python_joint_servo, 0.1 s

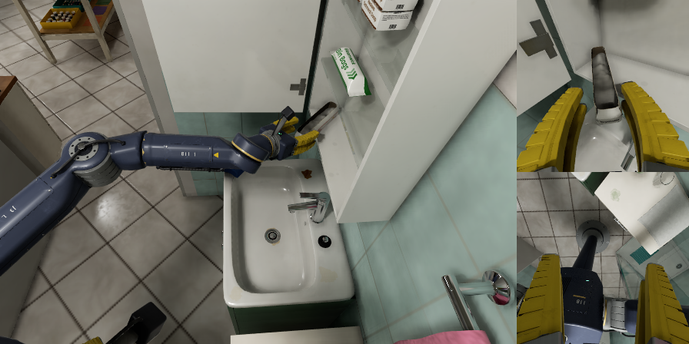R joints 127 28 -71 110 -98 140 -142, 351 -101 1421, 0 0 -100, 6 -100 0, 110. L joints 99 22 -102 61 50 -53 -91, 972 217 1239, 94 11 -34, 11 -99 0, 55. Camera 488 -190 1851, 37 48 -79, 79 -61 0
right.servo_j([2.215, 0.492, -1.236, 1.913, -1.710, 2.435, -2.479])
right.gripper.move(0.110)
left.servo_j([1.729, 0.386, -1.783, 1.062, 0.873, -0.933, -1.585])
left.gripper.move(0.055)

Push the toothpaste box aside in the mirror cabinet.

right.servo_j([2.215, 0.493, -1.237, 1.913, -1.710, 2.435, -2.480])
left.servo_j([1.714, 0.368, -1.775, 1.070, 0.803, -1.005, -1.477])
left.gripper.move(0.060)
